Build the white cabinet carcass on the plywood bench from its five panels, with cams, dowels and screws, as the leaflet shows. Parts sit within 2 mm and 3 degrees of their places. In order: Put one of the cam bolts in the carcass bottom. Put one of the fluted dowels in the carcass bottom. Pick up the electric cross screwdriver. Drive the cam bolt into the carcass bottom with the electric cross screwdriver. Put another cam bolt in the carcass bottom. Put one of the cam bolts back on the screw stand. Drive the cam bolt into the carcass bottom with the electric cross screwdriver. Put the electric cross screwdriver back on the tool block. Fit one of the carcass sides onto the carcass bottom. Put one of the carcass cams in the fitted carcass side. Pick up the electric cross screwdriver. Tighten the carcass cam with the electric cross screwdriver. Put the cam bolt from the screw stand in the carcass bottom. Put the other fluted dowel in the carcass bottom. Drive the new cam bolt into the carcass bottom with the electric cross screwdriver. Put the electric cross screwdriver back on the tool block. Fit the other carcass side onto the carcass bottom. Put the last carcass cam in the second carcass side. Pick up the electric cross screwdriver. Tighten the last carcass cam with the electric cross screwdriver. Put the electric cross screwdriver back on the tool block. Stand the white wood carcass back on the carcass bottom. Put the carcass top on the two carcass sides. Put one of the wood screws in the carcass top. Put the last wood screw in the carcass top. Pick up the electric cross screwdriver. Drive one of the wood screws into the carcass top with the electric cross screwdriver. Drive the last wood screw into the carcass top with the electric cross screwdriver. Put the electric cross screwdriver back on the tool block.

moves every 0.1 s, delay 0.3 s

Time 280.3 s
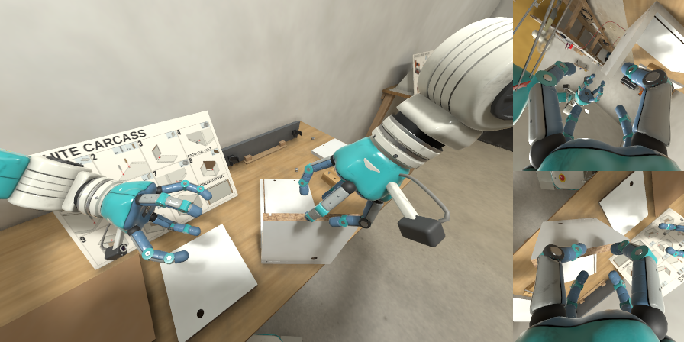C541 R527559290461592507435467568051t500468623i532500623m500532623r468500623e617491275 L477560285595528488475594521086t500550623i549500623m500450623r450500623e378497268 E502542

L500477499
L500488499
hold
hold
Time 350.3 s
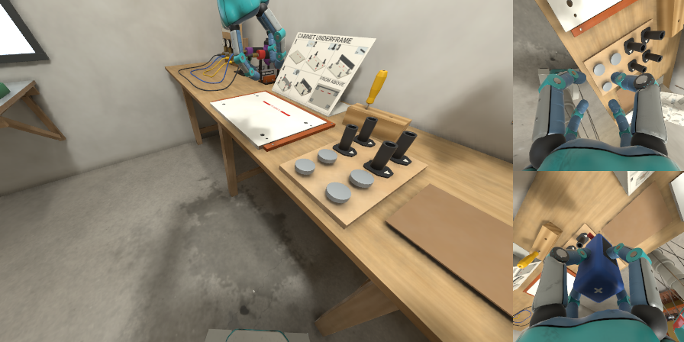C541 R620493323500600500418500443035t500477622i524500622m500525622r476500622e637445252 L506518344542591505555471578050t500532623i532500623m500468623r468500623e430449296 E502542

B497493453
B496491448
R500498500 L500500500 B496490442
R501497498 B496488436
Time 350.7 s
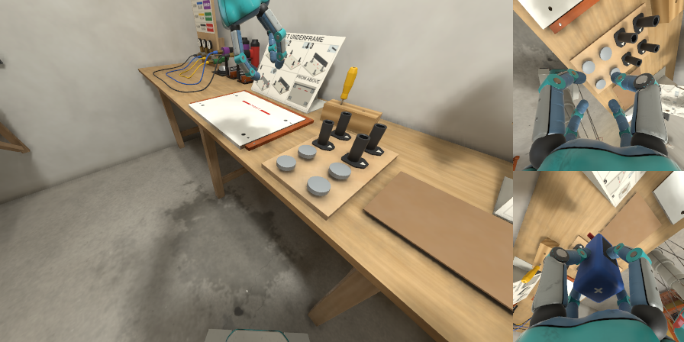C541 R621493323500600500418500443035t500477622i524500622m500525622r476500622e638445252 L506518344542591505555471578050t500532623i532500623m500468623r468500623e430450296 E502542

B496486434
B496484430
L501498499 B495482428
B495479427
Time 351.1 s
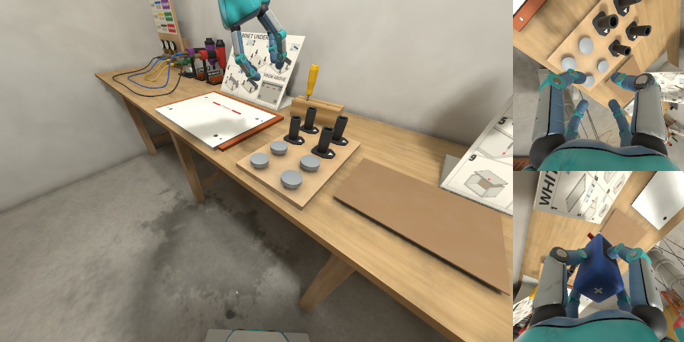C541 R621494323500600500418500443035t500477622i524500622m500525622r476500622e638445252 L506519344542591505555471578050t500532623i532500623m500468623r468500623e430450296 E502542

B495477421
B494474419
B493471422
R499497499 L499499500 B493469416
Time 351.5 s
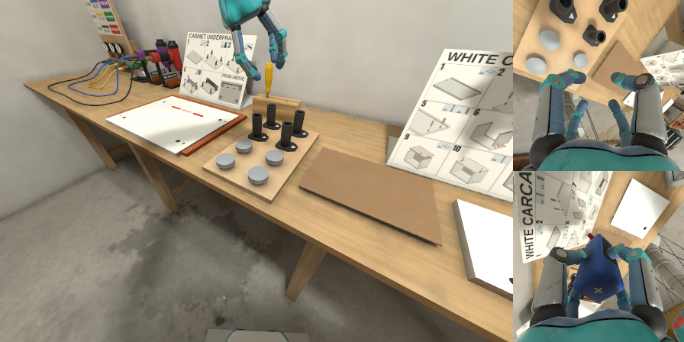C541 R621494323500600500418500443035t500477622i524500622m500525622r476500622e638445252 L506518344542591505555471578050t500532623i532500623m500468623r468500623e430450296 E502542

R501497498 B494466414
B494462418
B493459423
Ri453501453r548501452 B492456424
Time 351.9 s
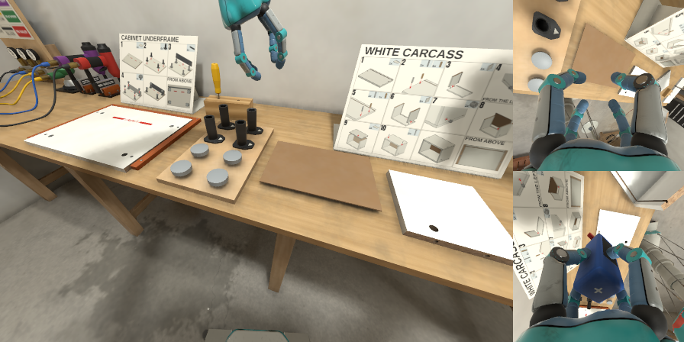C541 R621493322500600500418500443035t500477622i524500622m500525622r476500622e638445252 L506518344542591505555471578050t500532623i532500623m500468623r468500623e431450296 E502542

Ri453501453r548501452 B491453419
Ri453501453r548501452 B491450410
R503498498i453501453r548501452 L502499499 B492447408
Ri453501453r548501452 B494443416
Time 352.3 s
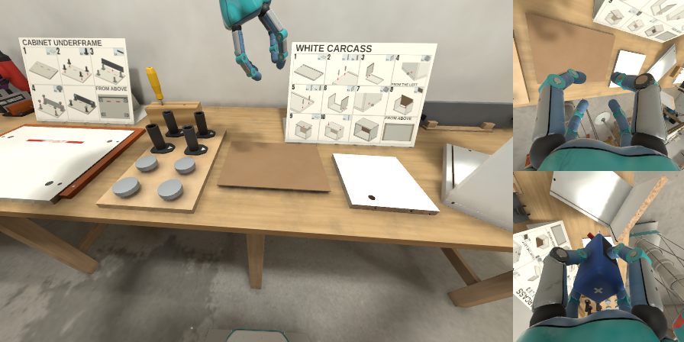C541 R621494322500600500418500443035t500477622i524500622m500525622r476500622e638445252 L506518344542591505555471578050t500532623i532500623m500468623r468500623e431450296 E502542

Ri453501453r548501452 B495439423
R496497501i453501452r548501452 B495437416
Ri453501453r548501452 L500498497 B497436398
R504498497i453501453r548501452 B501433396
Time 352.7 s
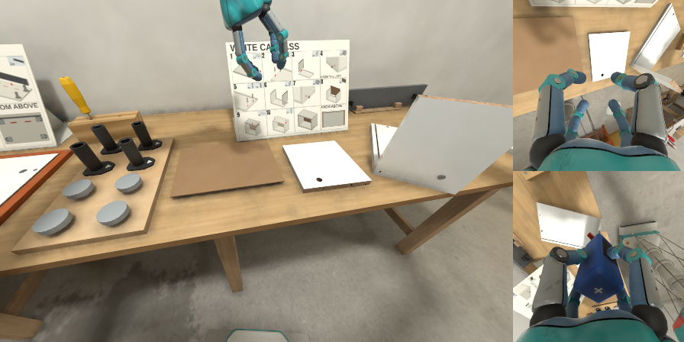C541 R622494322500600500418500443035t500477622i524500622m500525623r476500622e637445252 L507518344542591505555471578050t500532623i532500623m500468623r468500623e430450296 E502542

Ri453501453r548501452 B506429423
R496499504i453501453r548501452 B506427445
Ri453501453r548501452 B504425448
Ri453501453r548501452 L499497498 B502422452
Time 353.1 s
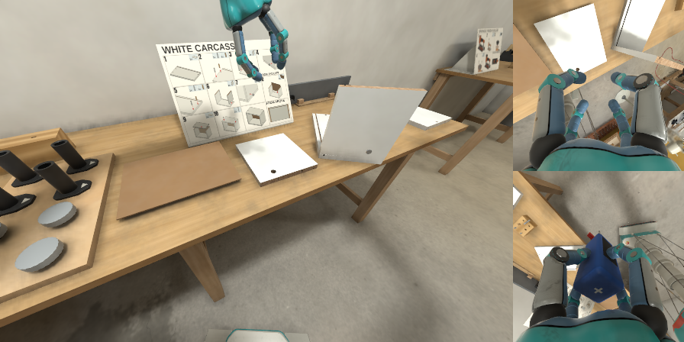C541 R622493322500600500418500443035t500477622i524500622m500525622r476500622e637445252 L507518344542591505555471578050t500532623i532500623m500468623r468500623e431450297 E502542

Ri453501453r548501452 B501419456
Ri453501453r548501452 L500499500 B501417457
Ri453501453r548501452 B501415460
Ri453501453r548501452 B501413464
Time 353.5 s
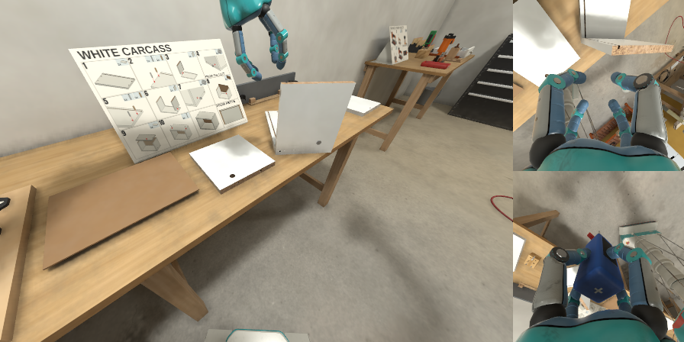C541 R621493323500600500418500443035t500477622i524500622m500525622r476500622e638445252 L506518344542591505555471578050t500532623i532500623m500468623r468500623e431450296 E502542

Ri453502453r548501452 B501411468
R500498500i453502453r548502452 B500409472
Ri453502453r548502452 B500407475
Ri453502453r548502452 B500405480
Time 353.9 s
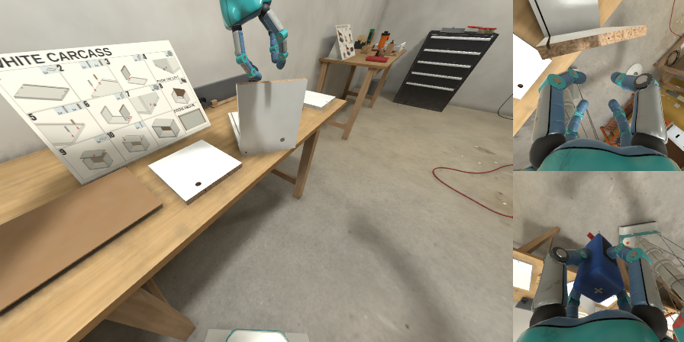C541 R621493323500600500418500443035t500477622i524500622m500525622r476500622e638445252 L506518344542591505555471578050t500532623i532500623m500468623r468500623e431450296 E502542

R500498500i453502453r548502452 B499403484
Ri453502453r548502452 B499402489
Ri453502453r548502452 B499401494
Ri453502453r548502452 B499399498
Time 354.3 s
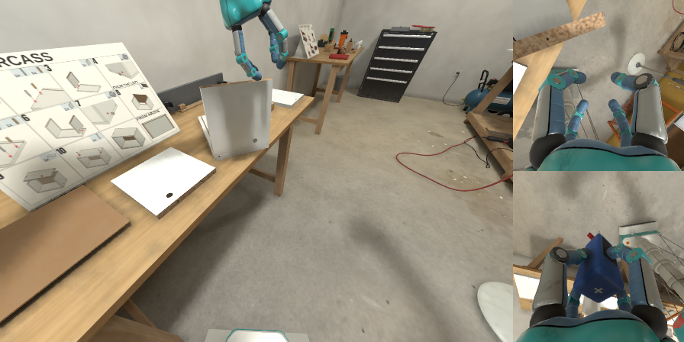C541 R621493323500600500418500443035t500477622i524500622m500525622r476500622e638445252 L506518344542591505555471578050t500532623i532500623m500468623r468500623e431450296 E502542

Ri453502453r548502452 L499498498 B499398503
R500497499i453502453r548502452 B498397507
R499497499i453502453r548502452 B498396512
Rt500538470i453502453r548502452
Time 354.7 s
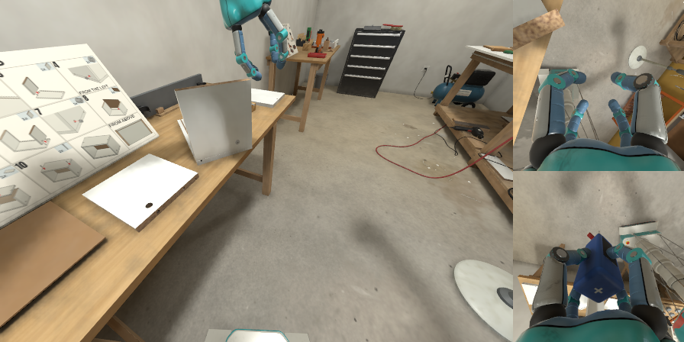C541 R621494323500600500418500443035t500477622i524500622m500525622r476500622e638445252 L506519344542591505555471578050t500532623i532500623m500468623r468500623e431450296 E502542

Ri453502453r548502452
R504498496i453502453r548502452
R503498497i453502453r548502452
Ri453502453r548502452
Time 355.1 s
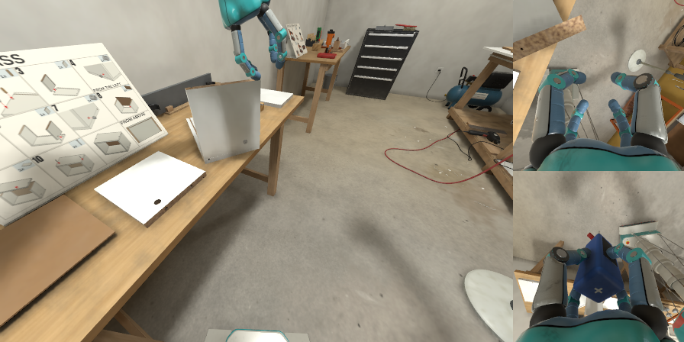C542 R621493323500600500418500443035t500477622i524500622m500525622r476500622e638445252 L506519344542591505555471579050t500532623i532500623m500468623r468500623e431449295 E502542

R495498504500499500500i453502453r548502452
Ri453502453r548502452
Ri453502453r548502452
Ri453502453r548502452
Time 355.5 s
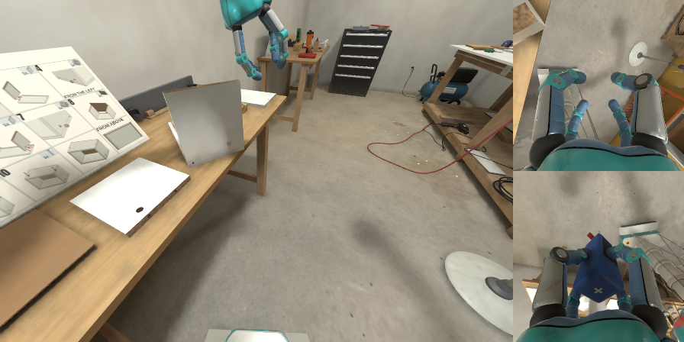C541 R621494323500600500418500443035t500477622i524500622m500525622r476500622e637445252 L506518344542591505555471578050t500532623i532500623m500468623r468500623e430450296 E502542

R504498496i453502453r548502452
R501499499i453502453r548502452 L501499500t500503500i503500500m500497500r496500500 B500500500
R500498501i453502453r548502452 L493498501500498500500t500505500i505500500m500495500r495500500
R493496506500499500500i453502453r548502452 L478495502500494500500
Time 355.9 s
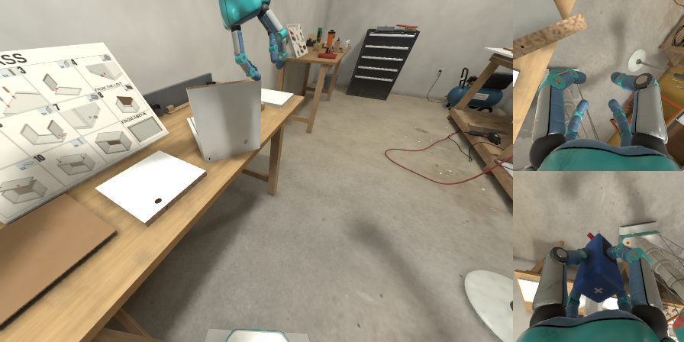C541 R621493323500600500418500443035t500477622i524500622m500525622r476500622e638445252 L506518344542591505555471578050t500532623i532500623m500468623r468500623e431450296 E502542

R494497507i453502453r548502452 L464495512499490500500
R505497494500500500500i453502453r548502452 L467487505501489500500
R507496490i453502453r548502452 L461487505501487501500
R501497496i453502453r548502452 L454493512500486500500
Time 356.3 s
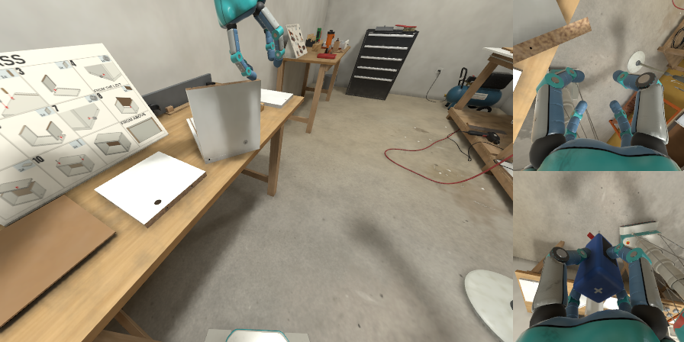C542 R620493324500600500419500442035t500477622i524500622m500525622r476500622e638445252 L502518345542591506551471581058t500536623i536500623m500465623r464500623e428448295 E502542

R499498501500501500500i453502453r548502452 L460502516500487500500
R501498500i453502453r548502452 L473509512500490500500
Ri453502453r548502452 L488512506500494500500
Rt500537470i453502453r548502452 L497513503
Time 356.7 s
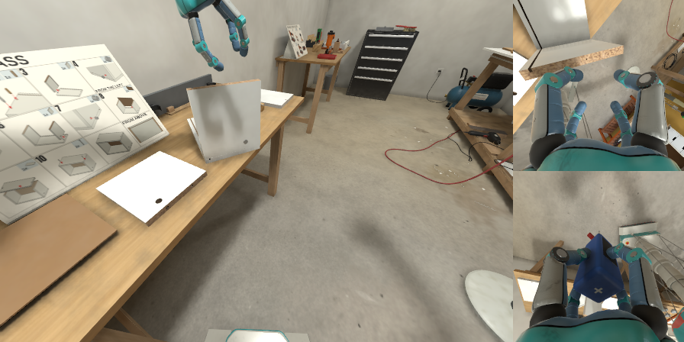C541 R621493323500600500419500442035t500477622i524500622m500525622r476500622e637446253 L485514350539591515535470589060t500537623i537500623m500463623r464500623e415443293 E502542

Ri453502453r548502452 L501509502
Ri453502452m500450449r548502452
Ri453502452r548502452
Ri453502452r548502452
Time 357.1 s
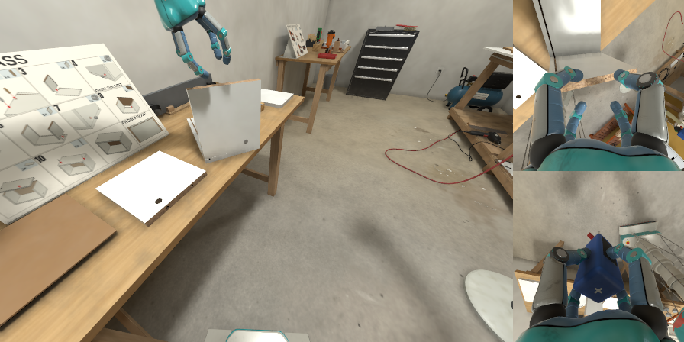C541 R621493323500600500418500443035t500477622i524500622m500525622r476500622e637446253 L477520354538591518526471592060t500537623i537500623m500463623r464500623e412446293 E502542

Ri453502453r548502452
R500498499i453502453r548502452
Ri453502453r548502452
Ri453502453r548502452
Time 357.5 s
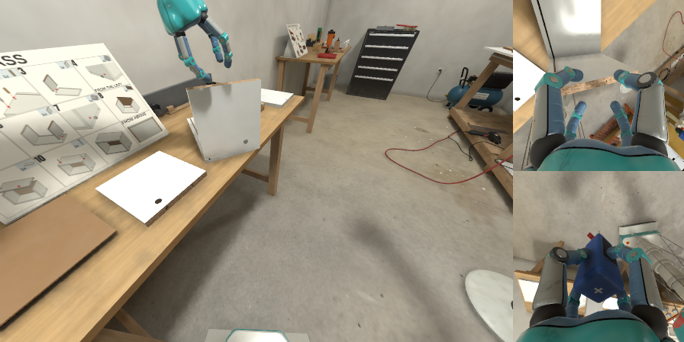C541 R621493323500600500418500443035t500477622i524500622m500525622r476500622e637446252 L478521354538591518526471592060t500537623i537500623m500463623r464500623e413447293 E502542

Ri453502453r548502452
Ri453502453r548502452
Ri453502453r548502452
Ri453502452r548502452
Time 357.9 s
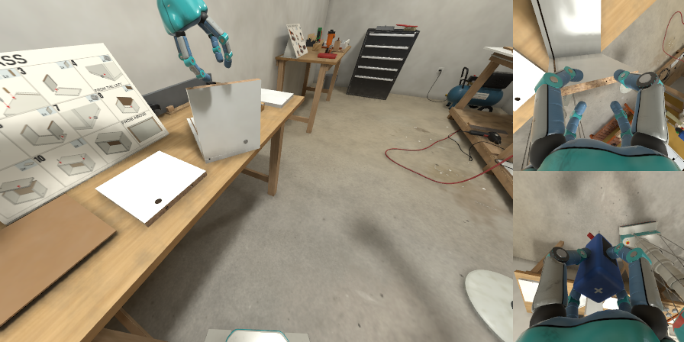C541 R621493323500600500418500443035t500477622i524500622m500525622r476500622e637446252 L478521354538591518526471592060t500537623i537500623m500463623r464500623e413446293 E502542

Ri453502452r548502452 L501500498t500496500i496500500m500504500r505500500
Ri453502452r548502452 L504505498
Ri453502453r548502452 L507511499t500496500i496500500
Ri453502453r548502452 L510516501t500493499i489500498m500511498r511500497
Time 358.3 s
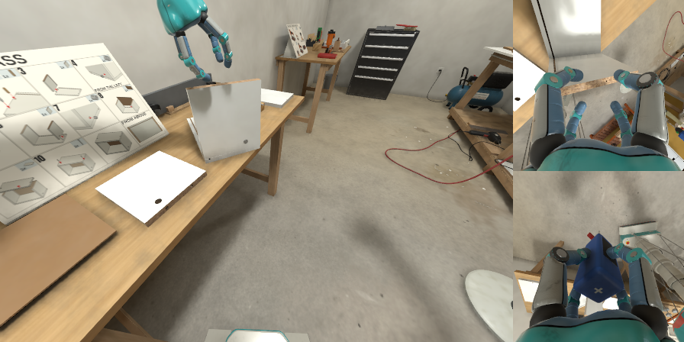C541 R621493323500600500418500443035t500477622i524500622m500525622r476500622e637446252 L478521354538591518526471592060t500537623i537500623m500463623r464500623e413446293 E502542

Ri453502453r548502452 L512519502t500499500i499500500m500500501r501500500
Ri453502453r548502452 L511520503t500493499i491500498m500509498r510500498
Ri453502453r548502452 L509520503t500502501i503500501m500497501r496500501
Ri453502453r548502452 L509519503r496500501
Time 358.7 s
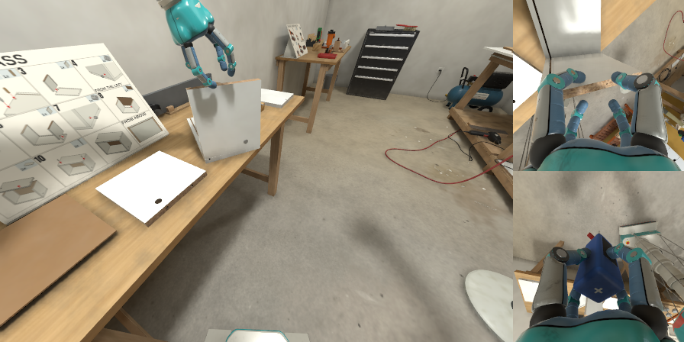C541 R621493323500600500418500443035t500477622i524500622m500525622r476500622e637446252 L481526354538591518526471592050t500532623i532500623m500468622r470500623e416450294 E502542

Ri453502453r548502452 L508518502
Ri453502453r548502452 L506514502
Ri453502453r548502452 L504508501
Ri453502453r548502452
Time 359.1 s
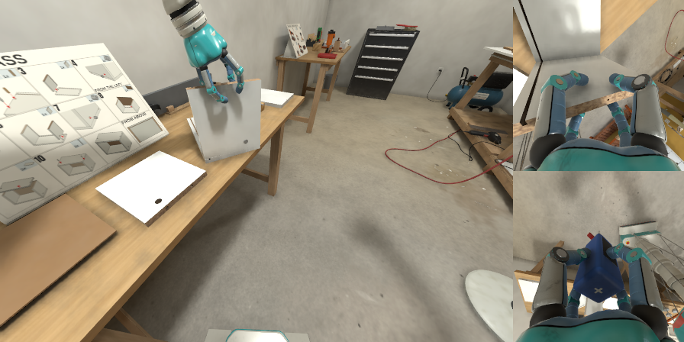C541 R621493323500600500418500443035t500477622i524500622m500525622r476500622e637446252 L485535356538591518526471592046t500530623i529500622m500471622r472500622e421457296 E502542

Rt500537471i453502453r548502452
Ri453502453r548502452
Ri453502453r548502452
Ri453502453r548502452 Lt500495500i496500500m500504500r505500500
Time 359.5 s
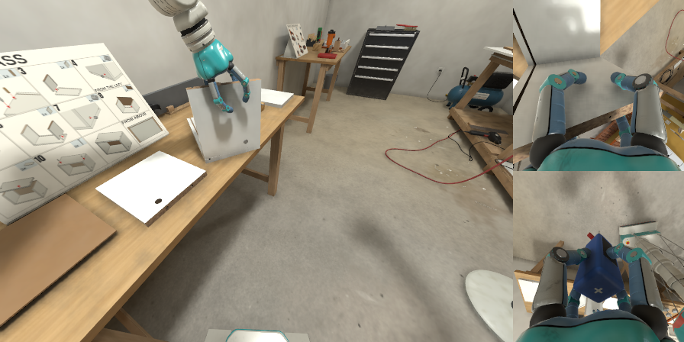C541 R621493323500600500418500443035t500477622i524500622m500525622r476500622e637446252 L487540357538591518526471592050t500532623i531500623m500469623r469500623e424461297 E502542

Ri453502453r548502452
Ri453502453r548502452 Lt500494500i496500500m500504500r505500500
Ri453502453r548502452 Lt500495500i496500500m500504500r505500500
Ri453502453r548502452 Lt500495500i496500500m500504500r505500500
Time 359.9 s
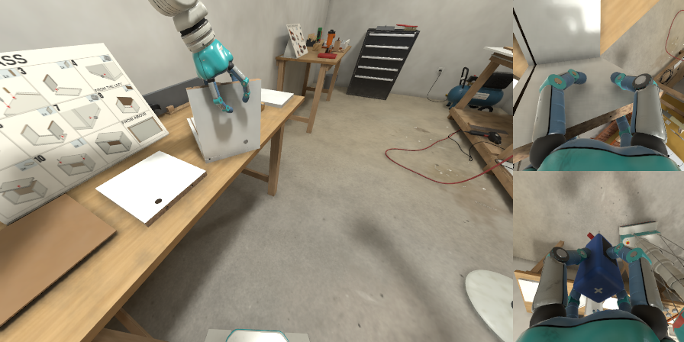C541 R621493323500600500418500443035t500477622i524500622m500525622r476500622e637446252 L487540357538591518526471592048t500531623i531500623m500469623r469500623e424461297 E502542

Ri453502453r548502452 Lt500495500i496500500m500504500r505500500
Ri453502453r548502452 Lt500495500i496500500m500504500r505500500
Ri453502453r548502452 Lt500495500i496500500m500504500r505500500
Ri453502453r548502452 L500499499t500499500i496500500m500504500r505500500
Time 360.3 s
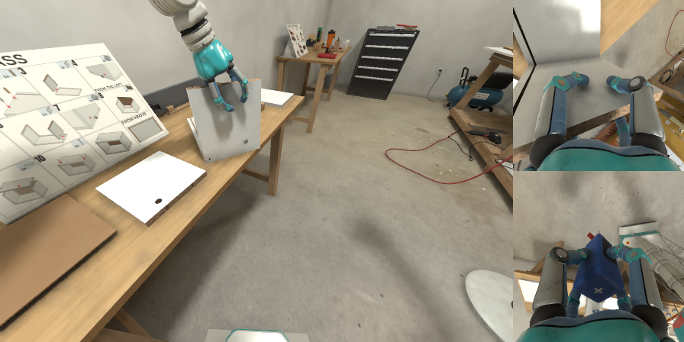C541 R621493323500600500418500443035t500477622i524500622m500525622r476500622e637446252 L487540357538591518526471592036t500524623i526500623m500474623r475500623e424461297 E502542

Ri453502453r548502452 Li496500500m500505500r505500500
Ri453502453r548502452 Li495500500r501500499
Ri453502453r548502452 Li498500500m500505500r500500499
Ri453502453r548502452 Li501500500m500505500
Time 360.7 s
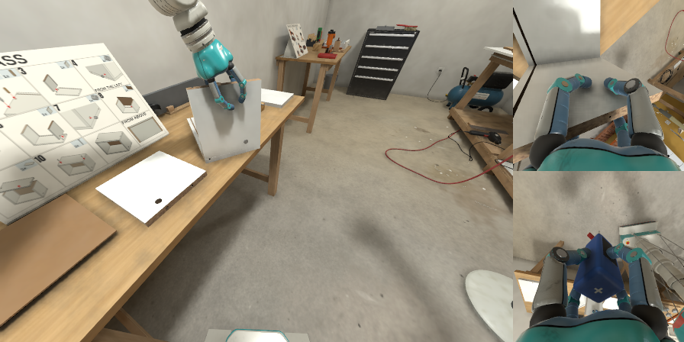C541 R621493323500600500418500443035t500477622i524500622m500525622r476500622e637446252 L487540357538591518526471592028t500520624i522500623m500478623r481500623e424461297 E502542

Ri453502453r548502452 Lt500494498i492500497m500507497r508500497
Ri453502453r548502452 Lt500477487i469500480m500529481r531500481
Ri453502453r548502452 Lt500465473i455500458m500542458r543500459
Ri453502452m500450448r548502452 Lt500469476i459500463m500539463r539500464
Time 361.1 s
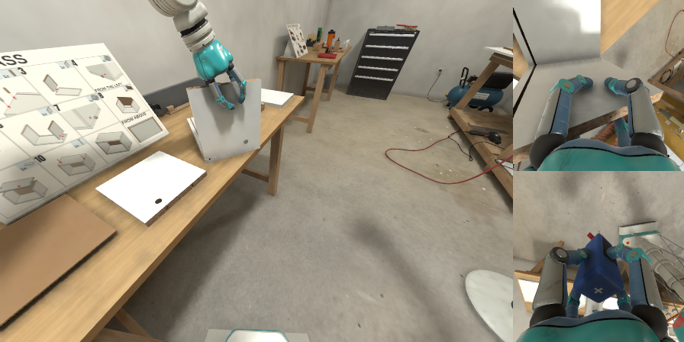C541 R621493323500600500418500443035t500477622i524500622m500525622r476500622e637446252 L487540357538591518526471592025t500521624i520500624m500482624r481500623e424461297 E502542

R500497498i453502453r548502452 Lt500472480i461500467m500537468r538500468
Ri453502453r548502452 Lm500537467
Ri453502453r548502452
Ri453502453r548502452
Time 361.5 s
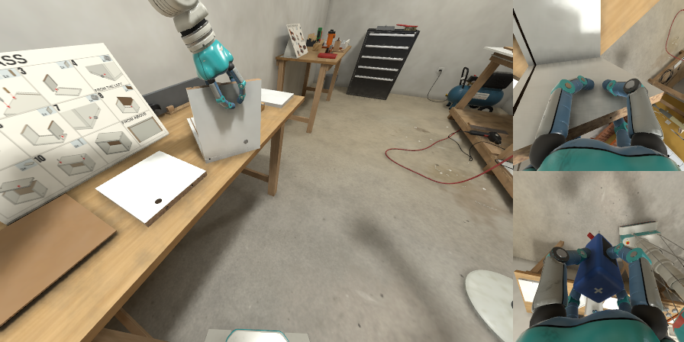C541 R621493323500600500418500443035t500477622i524500622m500525622r476500622e637446252 L487540357538591518526471592019t500517622i518500622m500484622r484500622e424461297 E502542

Ri453502453r548502452
Ri453502453r548502452
Ri453502453r548502452 L500497498
Ri453502453r548502452
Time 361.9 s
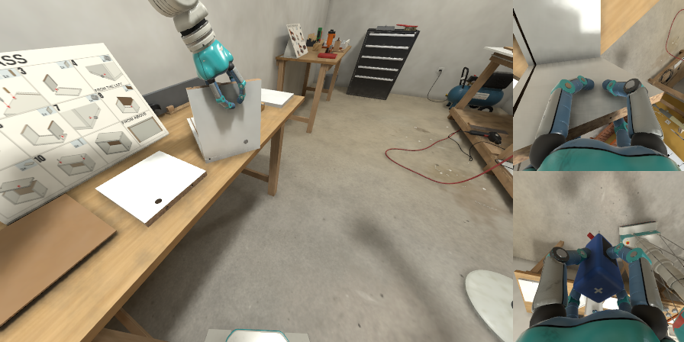C541 R621493323500600500418500443035t500477622i524500622m500525622r476500622e637446252 L487540357538591518526471592019t500517622i518500622m500484622r484500622e424461297 E502542

Ri453502453r548502452 Lt500470477i458500460m500540461r541500461
Ri453502453r548502452 Lt500473481i461500467m500537467r538500468
Ri453502453r548502452 Lt500471479i459500463m500539464r539500464
Ri453502453r548502452 Lt500467473i456500454m500542454r543500455
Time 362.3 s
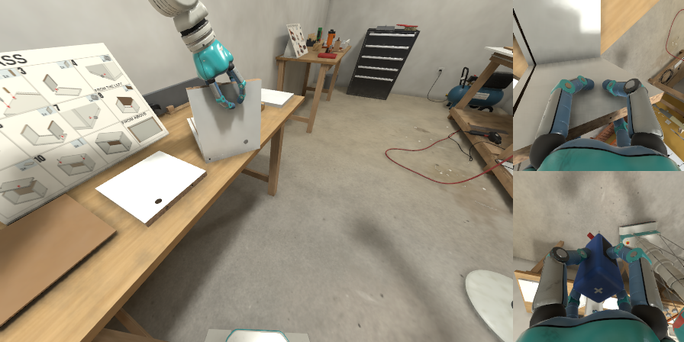C541 R621493323500600500418500443035t500477622i524500622m500525622r476500622e637446252 L487540357538591518526471592019t500517622i518500622m500484622r484500622e424461297 E502542

Ri453502453r548502452 L499500499t500466472i455500452m500543452r543500453
Ri453502453r548502452 L499503499t500470478i458500461m500539462r540500462
Ri453502453r548502452 L499507498t500472479i459500463m501539463r539500464
Ri453502453r548502452 L499510499t500468475i457500457m500541457r542500457
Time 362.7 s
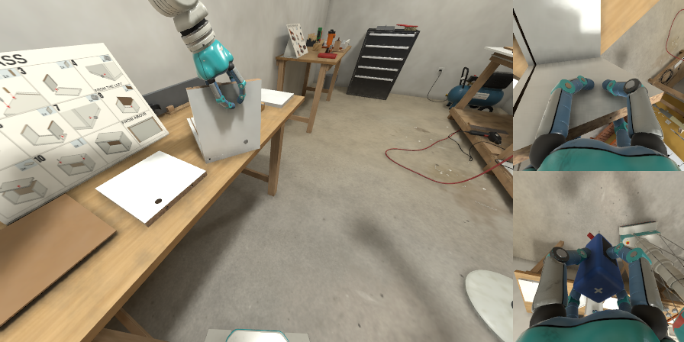C541 R621493323500600500418500443035t500477622i524500622m500525622r476500622e637446252 L487540357538591518526471592019t500517622i518500622m500484622r484500622e424461297 E502542

Ri453502453r548502452 L499511499t500466471i455500450m500543451r544500451
Ri453502453r548502452 Lt500464467i454500447m500544447r544500447
Ri453502453r548502452
Ri453502453r548502452
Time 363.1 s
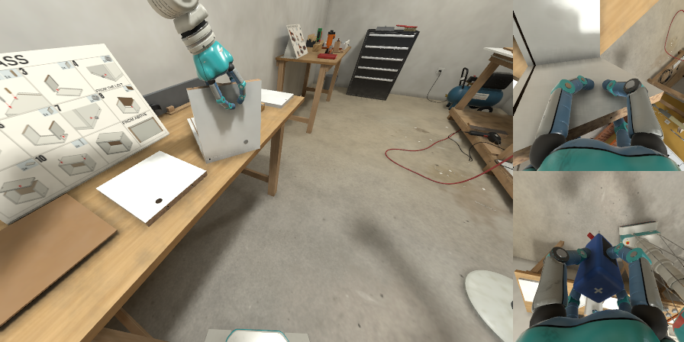C541 R621493323500600500418500443035t500477622i524500622m500525622r476500622e637446253 L487540357538590519526470592019t500517622i518500622m500484622r484500622e424462298 E502542

Ri453502453r548502452
R494502499503496501500i453502453r548502452
R486508498506491502500i453502453r548502452
R475515496510485503500i453502453r548502452
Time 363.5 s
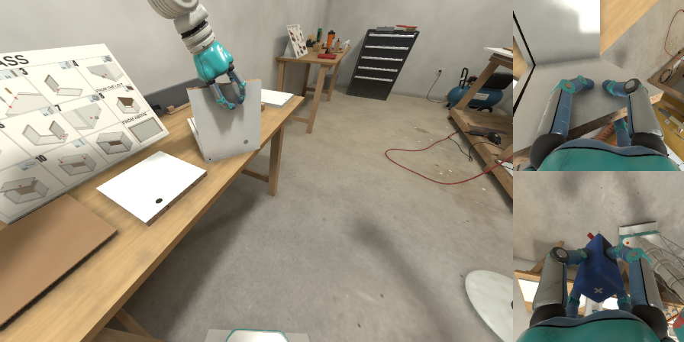C541 R621493323500600500418500443035t500477622i524500622m500525622r476500622e637446253 L487540357538590518526470592019t500517622i518500622m500484622r484500622e424462298 E502542

R465522494514479504500i453502453r548502452
R459526492518476503500i453502453r548502452
R457528492519475502500i453502453r548502452
R457528492520474501500i453502453r548502452
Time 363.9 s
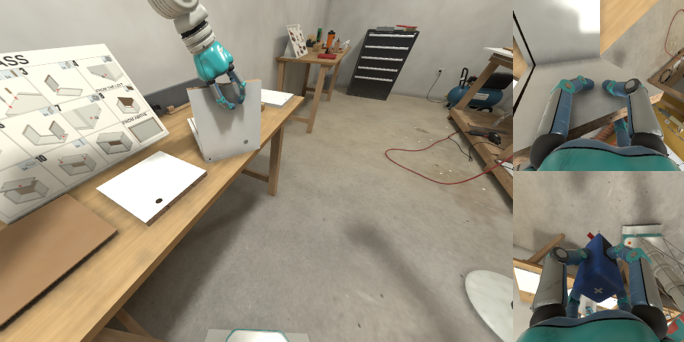C541 R615498322497600509426504433035t500477622i524500622m500525622r476500622e640447249 L487540357538591518526471592019t500516622i518500622m500484622r484500622e424462298 E502542

R457528492521475499500i453502453r548502452
R456529491522476498500i453502453r548502452
R455530491522476497500i453502453r548502452
R456529491522478495500i453502453r548502452
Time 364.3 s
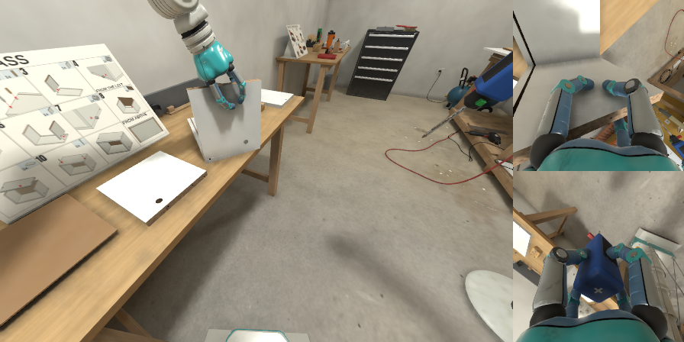C541 R597510319485593533455523414035t500477622i524500622m500525622r476500622e644450241 L487540357538590518526471592019t500516622i518500622m500484622r484500622e424462298 E502542

R457529492522479494500i453502453r548502452e500538513
R456530492524480492500i453502453r548502452e499557512 Le501505500
R457530492525482491500i453502453r548502452e495566511
R457529492525483490500i453503453r548502452e489568509
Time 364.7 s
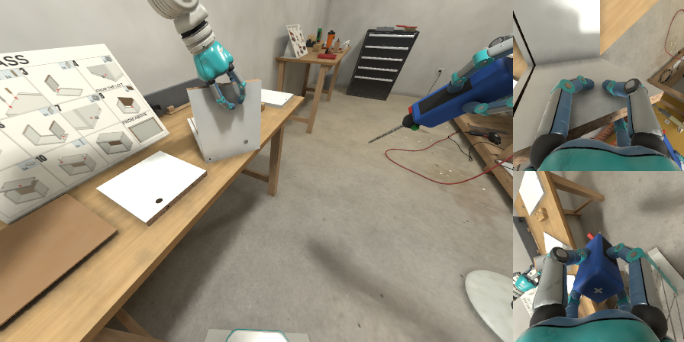C541 R578523315475580554487553416035t500477622i524500622m500525622r476500622e645457242 L487540357538590518526470592019t500516622i518500622m500484622r484500622e424462298 E502542

R456529492526484489500i453503453r548502452e483568507
R457530492527486488500i453503453r548502452e477568503
R456530492528487487500i453503453r548502452e471565500
R456530492528489486500i453503453r548502452
